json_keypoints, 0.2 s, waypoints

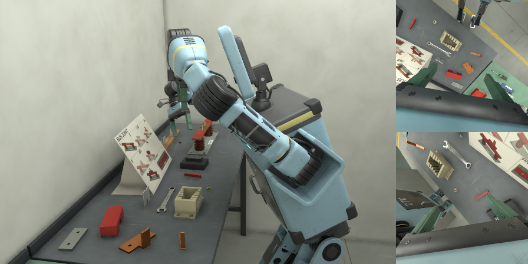R 333 -405 239, -9 48 -87, 51 -73 -45, 110. L 365 -17 458, 0 0 -100, 0 100 0, 110. Base. Camera 489 1198 724, -14 -95 -29, -99 15 -4
{"right": {"points": [344.4, -462.2, 343.9, 299.6, -357.7, 268.3, 366.4, -452.5, 209.5]}, "left": {"points": [365.0, -16.9, 577.7, 364.9, 47.8, 457.5, 365.1, -82.2, 457.8]}, "base": [0.0, 0.0, 0.000]}

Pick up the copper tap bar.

{"right": {"points": [366.8, -442.8, 328.8, 310.2, -344.2, 253.5, 394.0, -425.4, 196.2]}, "left": {"points": [365.4, -16.6, 577.1, 365.2, 48.2, 457.0, 365.4, -81.8, 457.2]}}
